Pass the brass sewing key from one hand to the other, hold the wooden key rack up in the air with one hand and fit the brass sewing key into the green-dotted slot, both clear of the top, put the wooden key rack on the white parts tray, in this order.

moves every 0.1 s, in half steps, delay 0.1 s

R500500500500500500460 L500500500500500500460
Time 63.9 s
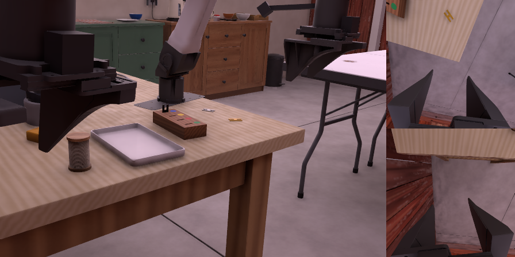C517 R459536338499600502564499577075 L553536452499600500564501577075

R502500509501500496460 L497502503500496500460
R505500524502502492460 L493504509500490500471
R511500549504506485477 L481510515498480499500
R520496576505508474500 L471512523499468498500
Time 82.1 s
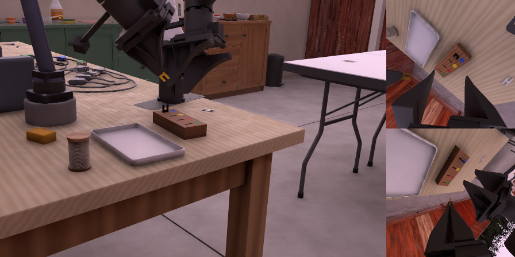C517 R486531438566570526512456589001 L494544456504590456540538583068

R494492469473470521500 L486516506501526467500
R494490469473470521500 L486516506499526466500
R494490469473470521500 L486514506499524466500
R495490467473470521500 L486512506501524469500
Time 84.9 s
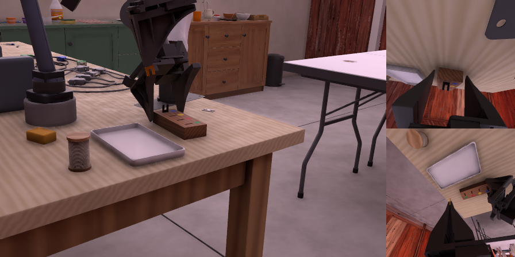C517 R482526424527596511472497596001 L488560459532581450580506560068

hold
L505508504502500499460
L505508504502500499460
L505506504503500497460
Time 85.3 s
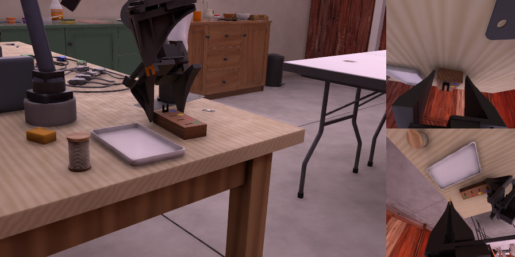C517 R482526424527596511472497596001 L488560459532581451580506560063

L505506506503502497490
L505506506503502497490
L505506506503500497490
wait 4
L499482496498500499500
L493456488494500500500
L490426483
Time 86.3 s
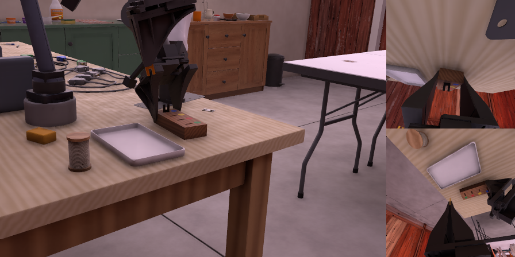C517 R482526424527596511472497596001 L488560459532581451580505560050

L488404476494500498500
L490404476
L493420479
L498450487
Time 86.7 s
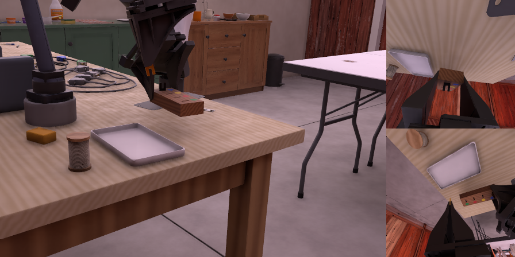C517 R482526424527596511472497596001 L486547457531581450580506559050

hold
L502482492
hold
L499486487
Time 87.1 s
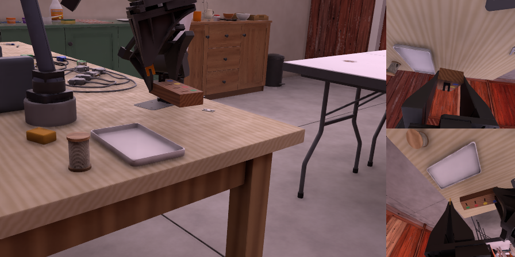C517 R482526424527596511472497596001 L486544457531581451580505560050

L492488477495504496500
L483490464493510494500
L469488441490520491500
L460484422487528488500
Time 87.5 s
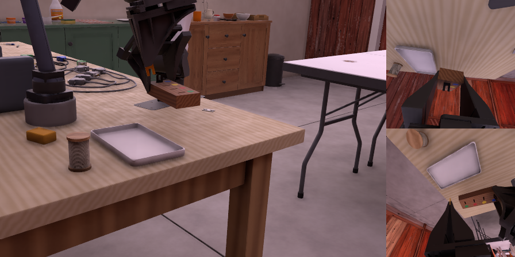C517 R482526424527596511472497596001 L485544455531581451582503557050

L455476416485530487500
L459468424487528488500
L472466446490518491500
L485466466
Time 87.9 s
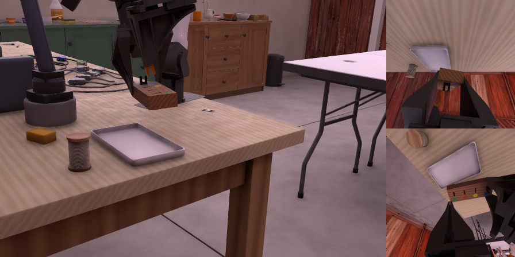C517 R482526424527596511472497596001 L478542445527578443591499542050

L493474479493504496500
hold
hold
L499486489494500498500
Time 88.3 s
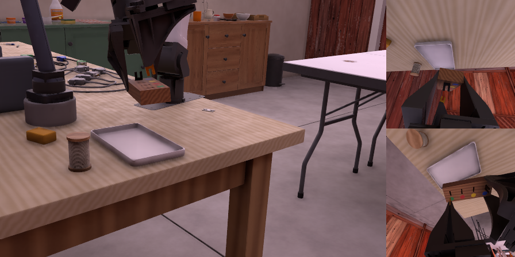C517 R482526424527596511472497596001 L477540443527577442592498540050

hold
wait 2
R502502499500500500500
R500504500502500499500
R498512499
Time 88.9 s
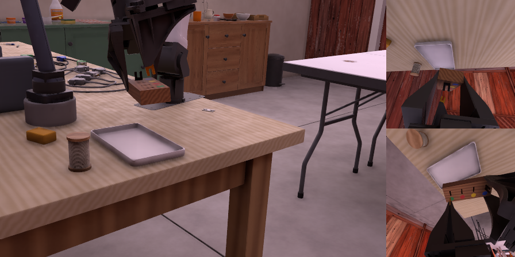C517 R482526424527596511472497596001 L477540443527577442592498540050

R496522499502498499500
R495522496
R497514497503500497500
R501508496
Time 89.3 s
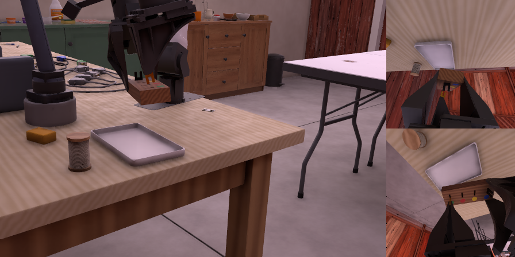C517 R482530424526596512472496596001 L477540443527577442592498540050

R501504496
hold
R499498498502500499500
hold
